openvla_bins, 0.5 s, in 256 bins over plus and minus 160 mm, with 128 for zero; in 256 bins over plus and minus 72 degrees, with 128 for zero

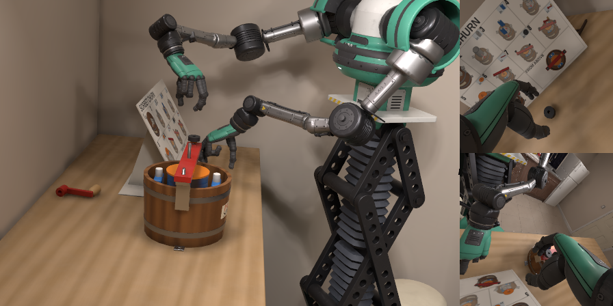R -111 -136 1697, -9 95 29, 77 25 -58, 47, tips 15 16 125, 24 78 125, 7 78 125, -10 40 66, -21 39 60. L -37 29 1883, -9 95 29, 96 16 -23, 69, tips 15 -4 125, 24 -89 126, 7 -89 125, -10 -40 66, -22 -39 60. Base. Camera 645, 8 -95 -29

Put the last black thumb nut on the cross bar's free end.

128 128 128 128 128 128 125 128 128 128 128 128 128 128 128 128 128 128 128 128 128 128 127 128 130 128 128 128 184 128 128 128 128 128 128 128 128 128 128 128 128 128 128 128 128 128 128
